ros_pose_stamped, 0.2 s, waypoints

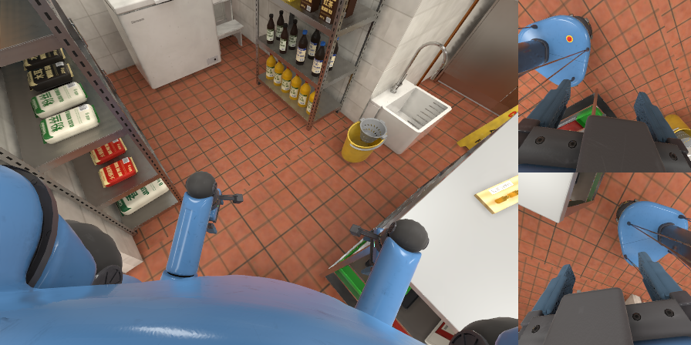R 310 -290 1006, 0 0 -100, -100 8 0, 94. L 335 216 1006, 0 0 -100, 100 8 0, 94. Base. Camera 95 14 1755, 50 11 -86, 21 -98 0
right_pose: {position: {x: 0.3096, y: -0.2901, z: 1.0063}, orientation: {x: -0.679, y: 0.734, z: 0.000, w: 0.001}}
right_gripper: {position: 0.0940}
left_pose: {position: {x: 0.3346, y: 0.2157, z: 1.0063}, orientation: {x: 0.678, y: 0.735, z: -0.002, w: 0.001}}
left_gripper: {position: 0.0940}
base: {forward: 0.0000, left: 0.0000, turn_left: 0.000}

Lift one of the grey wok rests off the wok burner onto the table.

right_pose: {position: {x: 0.3097, y: -0.2902, z: 1.0061}, orientation: {x: -0.680, y: 0.733, z: 0.001, w: -0.001}}
left_pose: {position: {x: 0.3346, y: 0.2155, z: 1.0062}, orientation: {x: 0.678, y: 0.735, z: -0.002, w: 0.001}}
base: {forward: 0.0335, left: 0.0303, turn_left: -0.080}
